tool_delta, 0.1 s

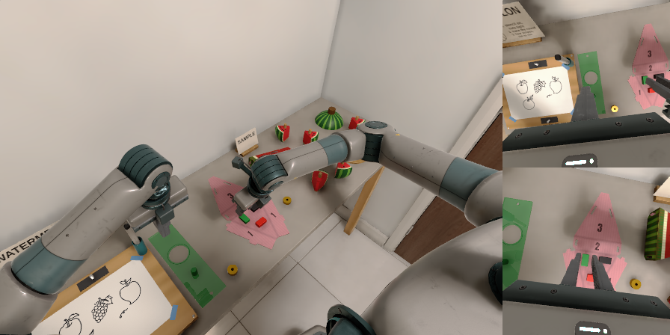R -19 736 531, -25 93 26, 72 0 69, 27. L -213 614 375, -12 98 13, 73 0 68, 0. Base. Camera 798, 1 72 70, 100 -1 0

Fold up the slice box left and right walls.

R512502451501498480500 L500500500500500500500
